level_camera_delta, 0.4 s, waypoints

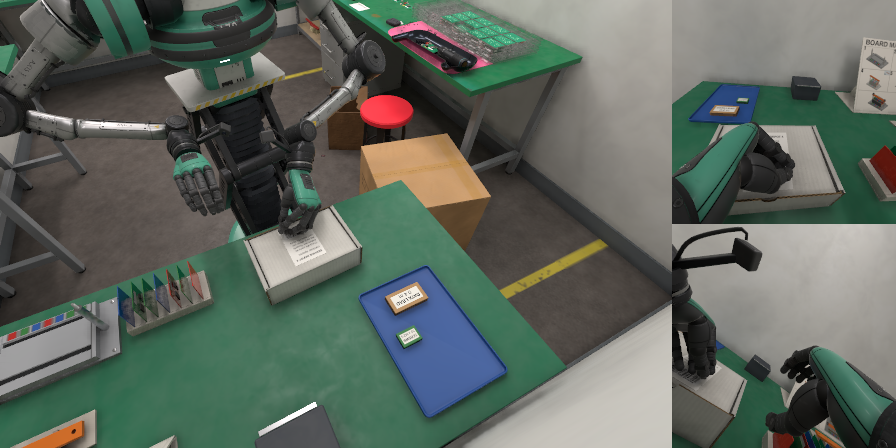R -272 526 486, 33 71 -63, 35 -71 -62, 60, tips 14 10 125, 21 84 125, 4 84 125, -13 85 122, -28 87 109. L -137 596 480, -51 75 -43, -64 1 77, 0, tips 13 -41 124, 22 -49 125, 4 -51 125, -12 -58 121, -27 -52 109. Base. Camera 692, -2 77 63, 100 3 0

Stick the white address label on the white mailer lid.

R500500500500500500501t500501500i500500500m500500500r500499500l500500500 L500506501500500500500t501496499i500498500m500501499r500499501l499500500 B500500500
